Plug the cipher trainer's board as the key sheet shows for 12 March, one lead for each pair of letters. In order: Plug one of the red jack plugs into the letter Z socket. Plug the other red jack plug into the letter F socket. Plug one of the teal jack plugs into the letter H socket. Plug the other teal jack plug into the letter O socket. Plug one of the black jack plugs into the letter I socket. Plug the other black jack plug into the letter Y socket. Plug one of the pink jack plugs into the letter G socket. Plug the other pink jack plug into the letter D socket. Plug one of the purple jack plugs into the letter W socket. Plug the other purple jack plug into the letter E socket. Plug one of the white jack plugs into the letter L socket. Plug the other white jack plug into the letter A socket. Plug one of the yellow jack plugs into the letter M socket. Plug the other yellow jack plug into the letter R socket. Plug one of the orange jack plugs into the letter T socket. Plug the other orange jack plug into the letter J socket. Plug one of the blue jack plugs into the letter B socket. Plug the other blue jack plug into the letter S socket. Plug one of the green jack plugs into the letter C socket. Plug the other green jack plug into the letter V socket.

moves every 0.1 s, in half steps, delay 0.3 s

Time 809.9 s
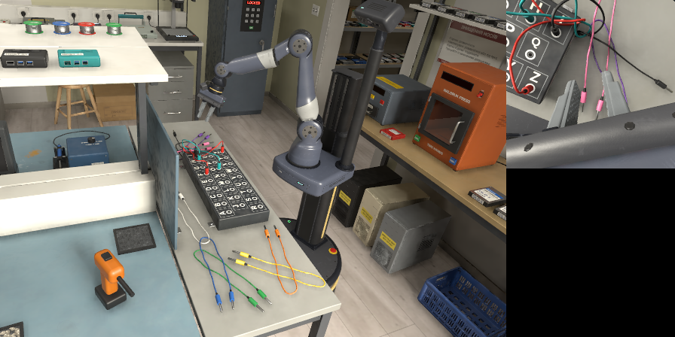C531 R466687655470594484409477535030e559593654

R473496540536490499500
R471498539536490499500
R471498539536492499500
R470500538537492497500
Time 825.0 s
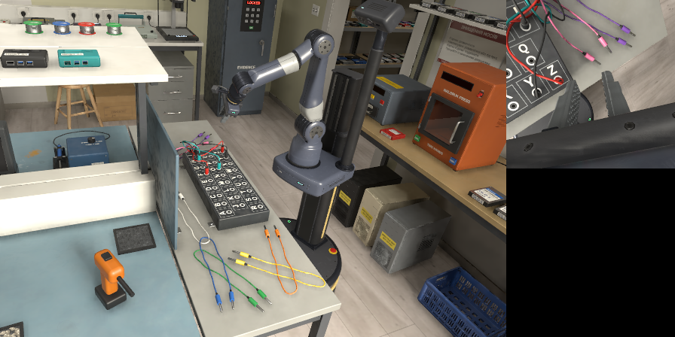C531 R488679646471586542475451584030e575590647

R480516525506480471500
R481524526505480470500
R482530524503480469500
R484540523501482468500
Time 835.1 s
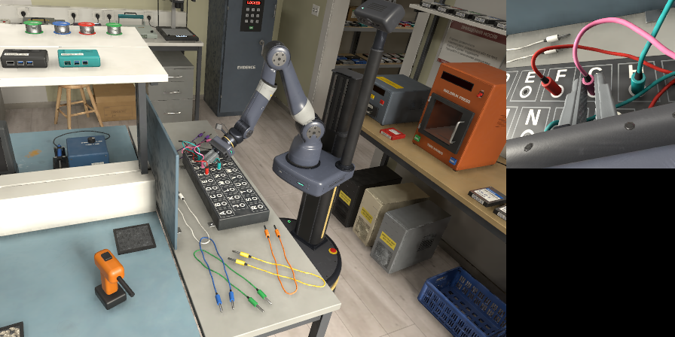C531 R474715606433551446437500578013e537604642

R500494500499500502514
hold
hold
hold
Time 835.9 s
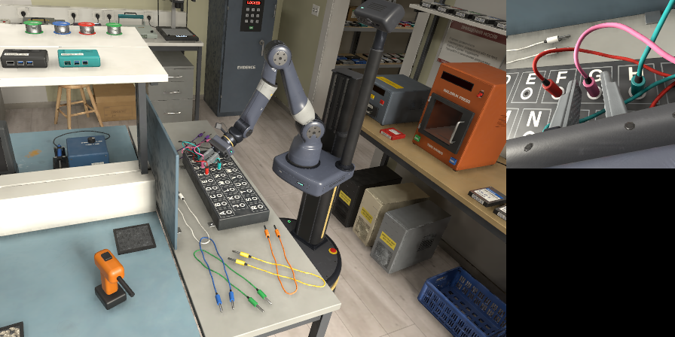C531 R473715606433552446437500578026e537603642

R539428531
R540418534
R533418542497500501493
R523430557492498502500
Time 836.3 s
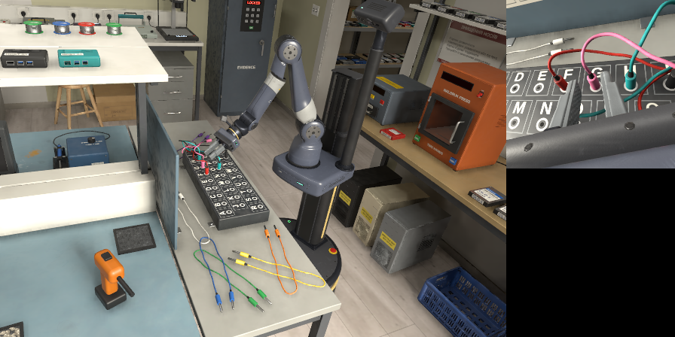C531 R479705611433552446437500578027e547598645

R516450569489494498500
R512472576490492489500
R511486577493488481500
R508494578499484476500
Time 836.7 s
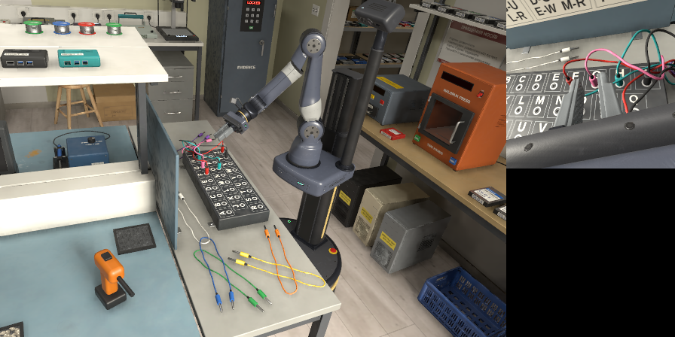C531 R486689621434549444436503577020e571590651

R503498575504482472500
R500500564508480472500
R497500557514480471500
R495500549517480473500
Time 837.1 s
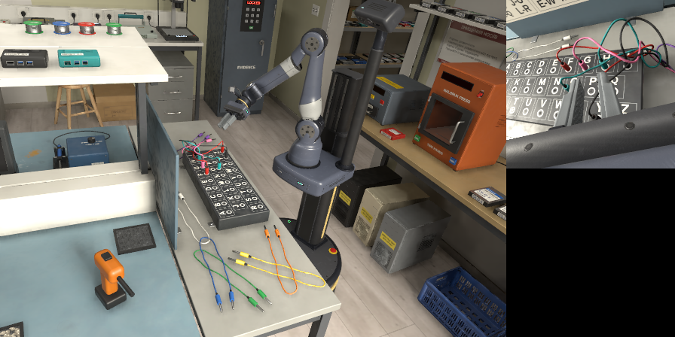C531 R489686636445554437431514571020e573590655

R494500543519482474500
R492502540520484475500
R491500537524484477500
R491500534524486477500
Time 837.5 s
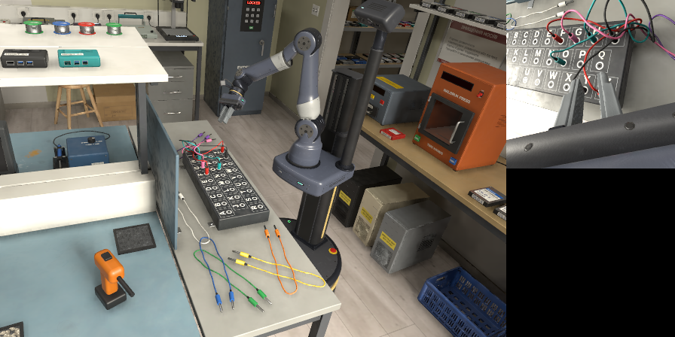C531 R489686650470571436425524562020e567591659

R487500532525488478500
R485500531528488477500
R486500529528490477500
R486500527527494479500
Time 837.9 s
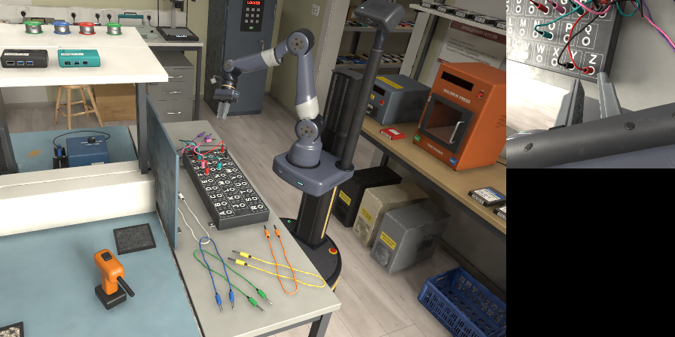C531 R487686658491584447423528558020e561593662

R486500527529496480500
R484502525532496480500
R484504525532496480500
R484506523530498481500
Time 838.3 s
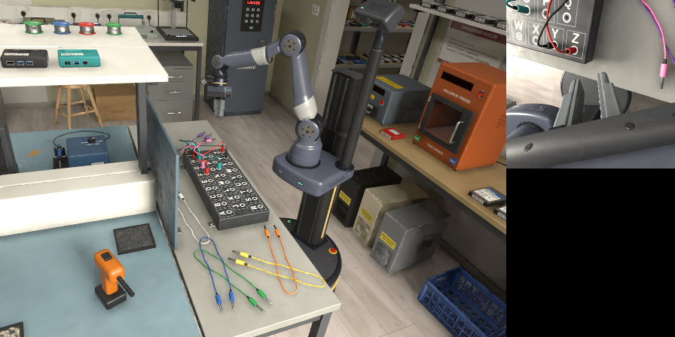C531 R484686665509593465425529559020e553596662

R484508523530500481500
R484510523532500482500
R483512520532500482500
R483512520531502484500
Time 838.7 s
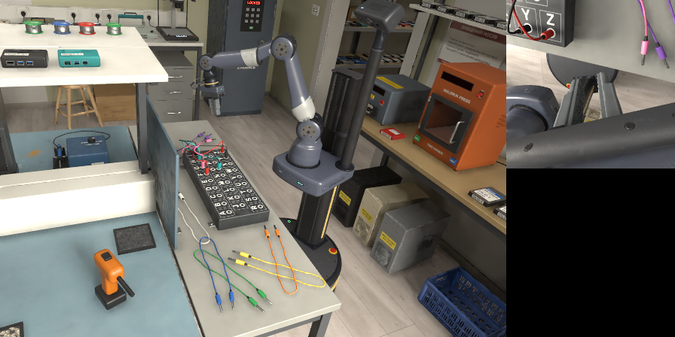C531 R480687671525596488428527564020e544599661

R483516520531504484500
R484518518533504485500
R484524518533502485500
R482528517533502485500
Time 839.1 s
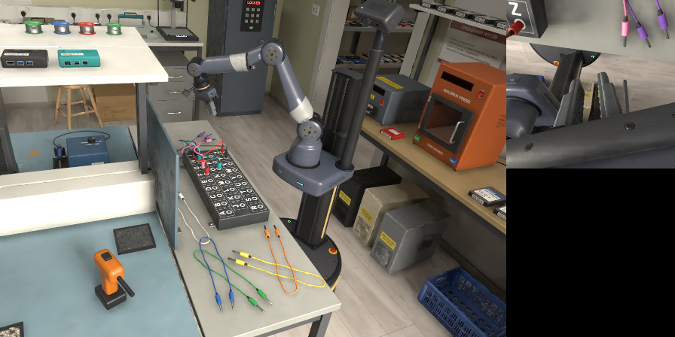C531 R476690675537592510432520570020e534605658

R482534517533504485500
R483540516533504485500
R485550517533504485500
R486564515531502484500
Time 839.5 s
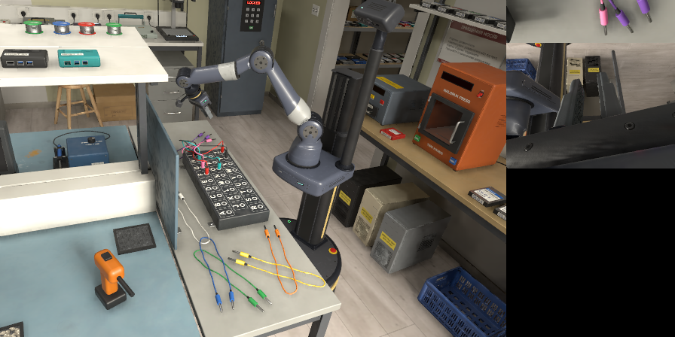C531 R472695679549582530435511575020e524614656

R488574511527502484500
R493576507518502486500
R497564505511500490500
R501550503504500493500
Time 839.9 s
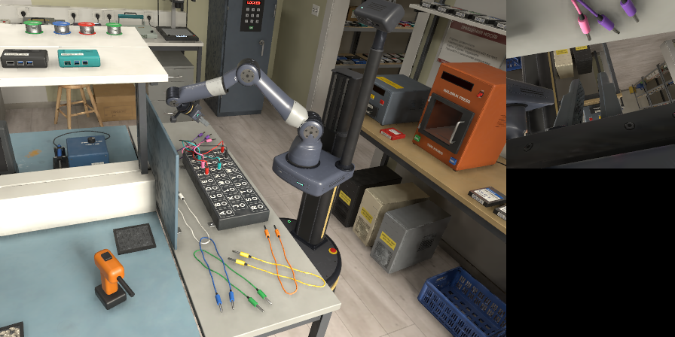C531 R469708683559566546438501578020e511628653

R502530501500500496500
R502510501
hold
hold
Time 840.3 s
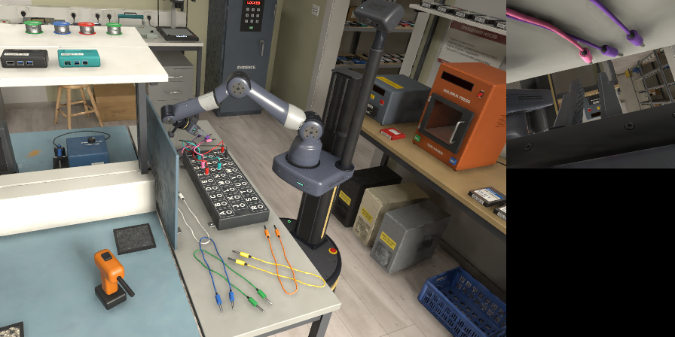C531 R468721684564558550438500579020e503642652

hold
R511512509500500500504
R523528516
R526534519500502500500
R521530515
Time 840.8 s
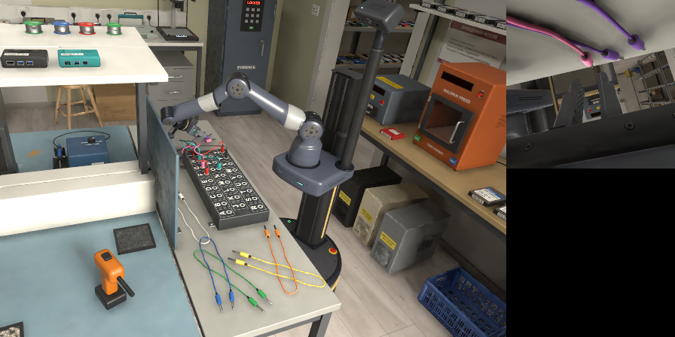C531 R468721684564557550438500579020e502643652

R514524511
R509516508
R505510503
R505508503
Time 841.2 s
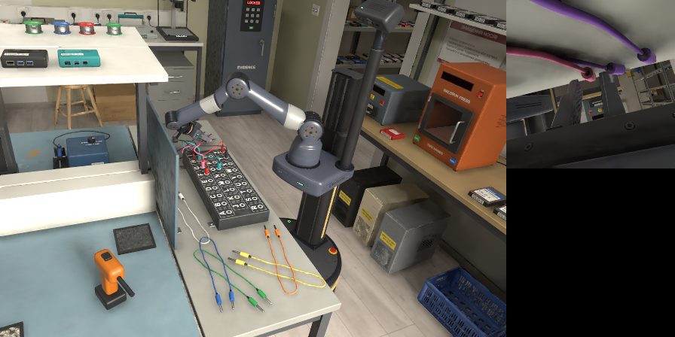C531 R472728687565557550439500579024e502643654

R505508503500500500477
hold
R503506502
hold
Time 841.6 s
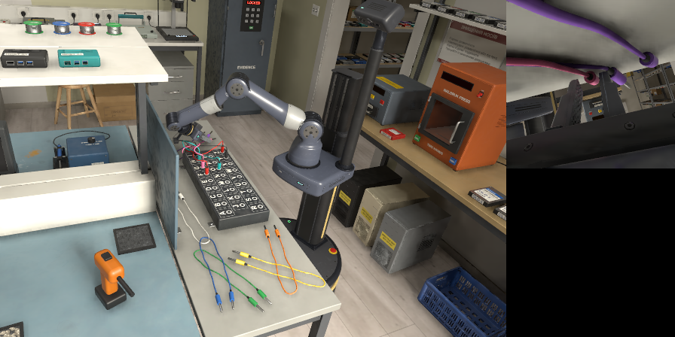C531 R473729688565557550439499579023e502644654

hold
hold
R502484501500500504500
R502464501500500507500
R501438498501500510500
